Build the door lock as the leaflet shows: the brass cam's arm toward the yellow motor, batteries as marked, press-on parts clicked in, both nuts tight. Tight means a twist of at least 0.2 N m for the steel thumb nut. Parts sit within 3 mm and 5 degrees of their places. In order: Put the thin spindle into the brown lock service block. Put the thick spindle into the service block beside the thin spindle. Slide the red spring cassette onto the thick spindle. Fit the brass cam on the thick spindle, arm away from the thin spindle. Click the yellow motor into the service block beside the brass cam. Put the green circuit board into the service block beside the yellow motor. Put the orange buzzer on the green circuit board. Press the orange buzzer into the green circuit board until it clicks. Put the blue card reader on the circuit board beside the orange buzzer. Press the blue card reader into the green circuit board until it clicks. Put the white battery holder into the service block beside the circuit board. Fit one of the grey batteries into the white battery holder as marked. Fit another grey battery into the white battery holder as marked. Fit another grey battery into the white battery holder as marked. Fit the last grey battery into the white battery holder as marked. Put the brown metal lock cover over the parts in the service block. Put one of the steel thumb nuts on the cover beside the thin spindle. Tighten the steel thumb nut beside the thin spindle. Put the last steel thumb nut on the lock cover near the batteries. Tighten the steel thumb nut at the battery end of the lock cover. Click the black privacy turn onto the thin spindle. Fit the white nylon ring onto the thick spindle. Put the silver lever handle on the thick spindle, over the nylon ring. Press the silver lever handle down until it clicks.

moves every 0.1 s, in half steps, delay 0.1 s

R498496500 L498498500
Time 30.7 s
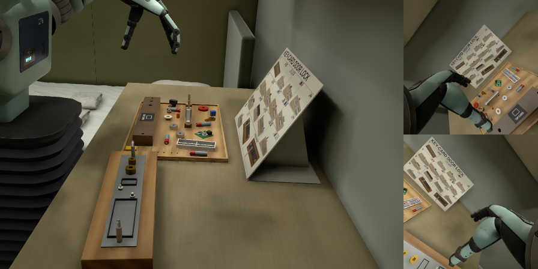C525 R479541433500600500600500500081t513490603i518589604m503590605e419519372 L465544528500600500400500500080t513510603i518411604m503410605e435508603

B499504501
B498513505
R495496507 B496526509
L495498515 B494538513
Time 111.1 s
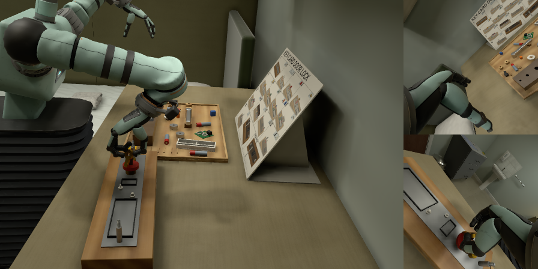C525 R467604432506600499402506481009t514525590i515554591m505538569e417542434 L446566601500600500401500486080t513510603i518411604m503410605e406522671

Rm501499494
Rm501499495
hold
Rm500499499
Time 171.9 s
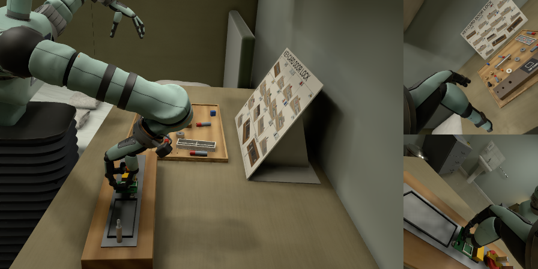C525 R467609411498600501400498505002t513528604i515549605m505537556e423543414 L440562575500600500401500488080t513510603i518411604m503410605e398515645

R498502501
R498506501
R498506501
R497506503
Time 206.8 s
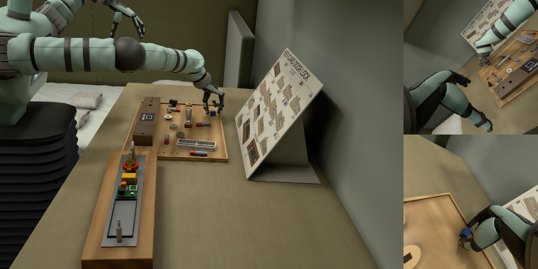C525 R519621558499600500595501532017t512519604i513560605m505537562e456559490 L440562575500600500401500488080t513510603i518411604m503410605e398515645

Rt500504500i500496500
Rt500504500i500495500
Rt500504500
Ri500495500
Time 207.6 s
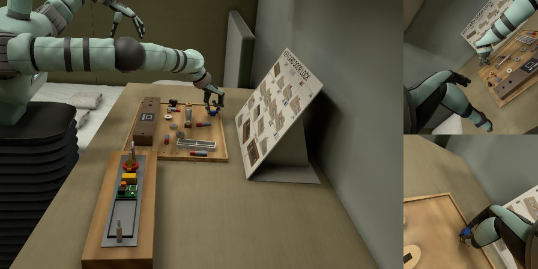C525 R519621558499600500595501532007t513525605i513552606m505537562e456559490 L440562575500600500401500488080t513510603i518411604m503410605e398515645

Ri502490496
Rt501512496i501489496m500500497
hold
Ri502489497m500500497
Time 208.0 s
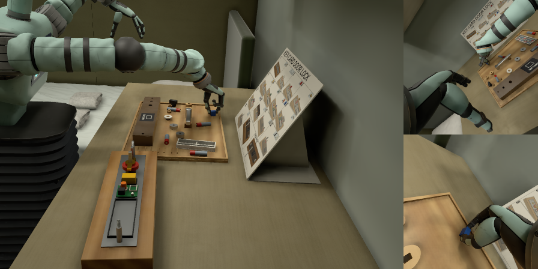C525 R519621558499600500595501532006t513526604i513552605m505537559e456559490 L440562575500600500401500488080t513510603i518411604m503410605e398515645

hold
hold
Rt501511497i501488496m500500498
Rt502511497m500500498
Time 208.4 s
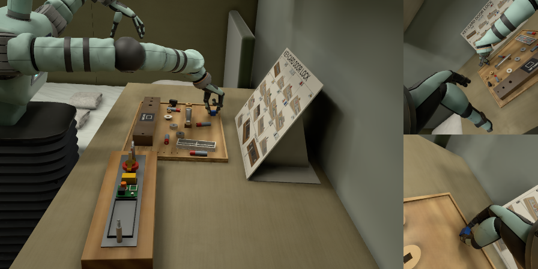C525 R519621558499600500595501532005t513527604i514552605m505537556e456559490 L440562575500600500401500488080t513510603i518411604m503410605e398515645

hold
hold
hold
hold
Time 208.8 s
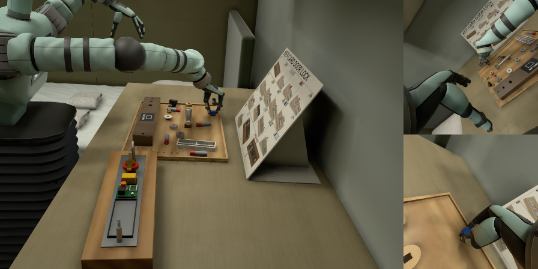C525 R519621558499600500595501532005t514526604i513552605m505537555e456559490 L440562575500600500401500488080t513510603i518411604m503410605e398515645

Rt501511497
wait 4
R497482497
R497468497
R497466499
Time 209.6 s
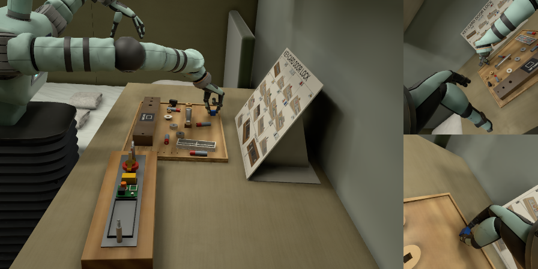C525 R519619558500600500595501532006t513526604i513552605m505537555e456557490 L440562575500600500401500488080t513510603i518411604m503410605e398515645

R497470499
R497480499
hold
hold
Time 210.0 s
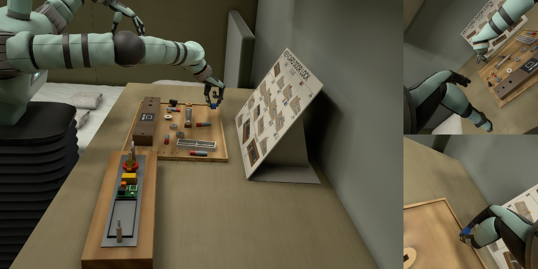C525 R519615558499600500595501532006t513526604i513552605m505537555e456555490 L440562575500600500401500488080t513510603i518411604m503410605e398515645

hold
R497496497
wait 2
R496478495
R494460489500504500500
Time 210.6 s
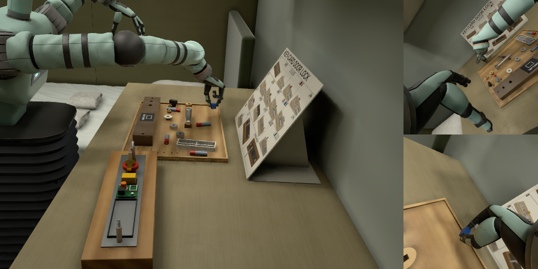C525 R519613558499600500595501532006t513526604i513552605m505537555e456554489 L440562575500600500401500488080t513510603i518411604m503410605e398515645

R487466466500512500500e502482468
R477482438500520500500
R470490409500530500500
R463492388500540500500
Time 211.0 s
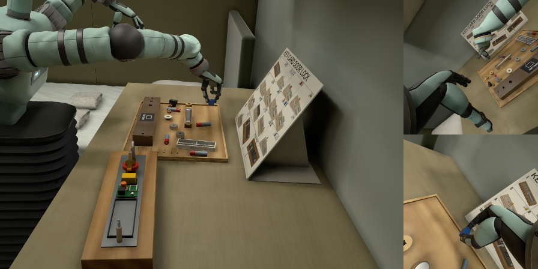C525 R515608546500600500599500517006t513526604i513552605m505537555e456548477 L440562575500600500401500488080t513510603i518411604m503410605e398515645

R460492378500544500500
R458492379499544503500
R458492379499544503500
R459492377499544503500
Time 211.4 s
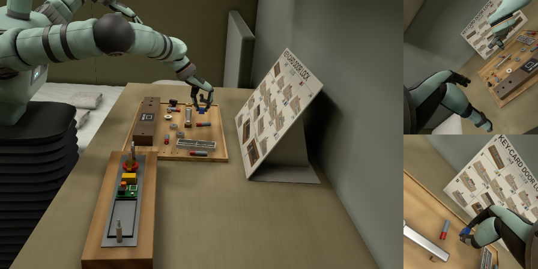C525 R506607519500600501599500484006t513526604i513552605m505537555e452540458 L440562575500600500401500488080t513510603i518411604m503410605e398515645

R459492377499544503500
R458492379498544501500
R458494379498544501500
R459494377499544503500
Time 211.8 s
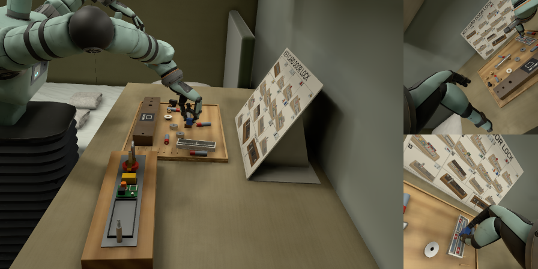C525 R497606493501600501588500453006t513526604i513552605m505537555e444535441 L440562575500600500401500488080t513510603i518411604m503410605e398515645

R459492377499544503500
R458492379498544501500
R458494379498544501500
R460492378499544503500
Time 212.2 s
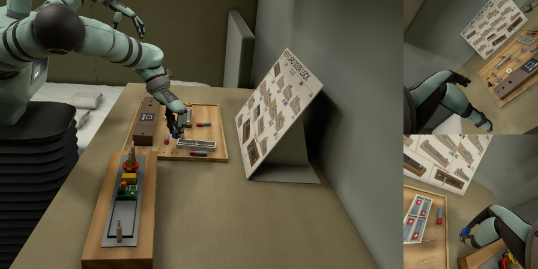C525 R489605466501600501568500427006t513526604i513552605m505537555e432534425 L440562575500600500401500488080t513510603i518411604m503410605e398515645

R460492378499546503500
R458492379498544501500
R458492379498544501500
R459492381498544501500
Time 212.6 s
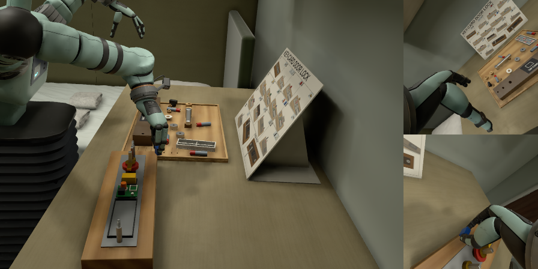C525 R480604439501600501541501409006t513526604i513552605m505537555e417535413 L440562575500600500401500488080t513510603i518411604m503410605e398515645

R464494390498540501500
R469496405499534503500
R474502428498526501500
R482510453498518501500
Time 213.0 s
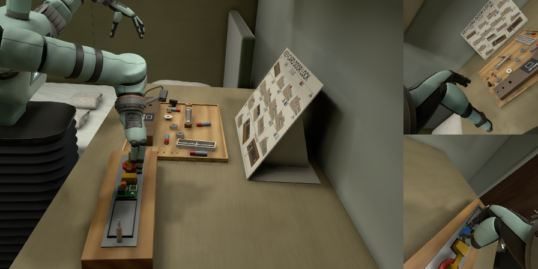C525 R473604419501600501516501401006t513526604i513552605m505537555e406538407 L440562575500600500401500488080t513510603i518411604m503410605e398515645

R490518476498510501500
R496522493
R498514501
hold
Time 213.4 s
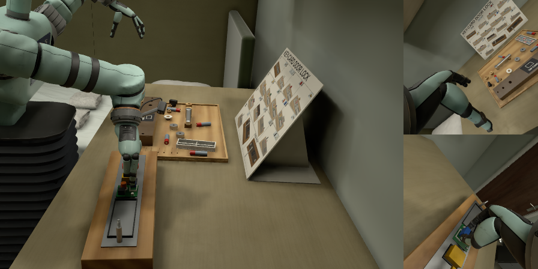C525 R472608415500600500512500401006t513526604i513552605m505537555e406539407 L440562575500600500401500488080t513510603i518411604m503410605e398515645

hold
hold
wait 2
R497496505
hold
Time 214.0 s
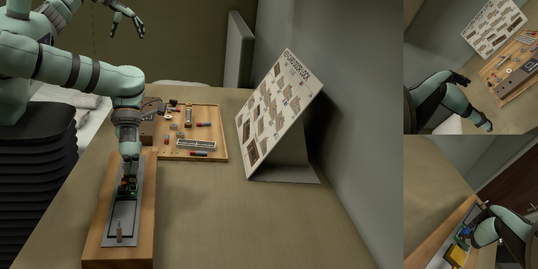C525 R472608416500600500512500401006t513526604i513552605m505537555e406539407 L440562575500600500401500488080t513510603i518411604m503410605e398515645

hold
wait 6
R498496501501502502500
R500498500499504504500
hold
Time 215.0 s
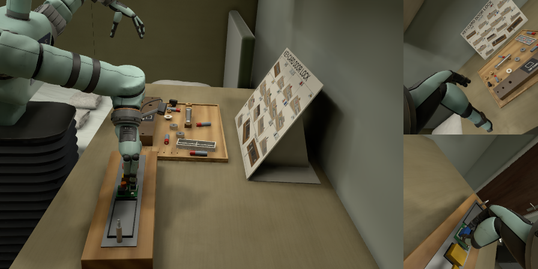C525 R472608416499600500511500401006t513526604i513552605m505537555e407538408 L440562575500600500401500488080t513510603i518411604m503410605e398515645

hold
R496500501
R496502501
R498502501
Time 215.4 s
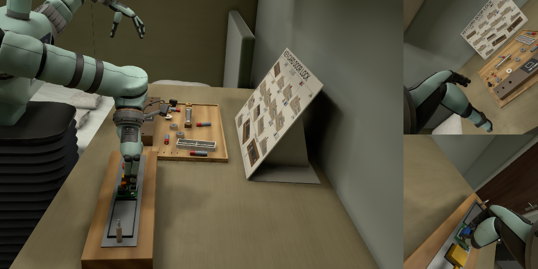C525 R472609416498600500510500401006t513526604i513552605m505537555e408539408 L440562575500600500401500488080t513510603i518411604m503410605e398515645

R499502503
hold
hold
hold
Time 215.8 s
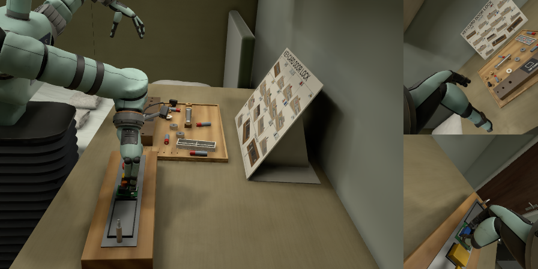C525 R472610416498600500510500401006t513526604i513552605m505537555e408539408 L440562575500600500401500488080t513510603i518411604m503410605e398515645

hold
hold
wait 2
Rt501506499i501494499
Rt501500500i500499500
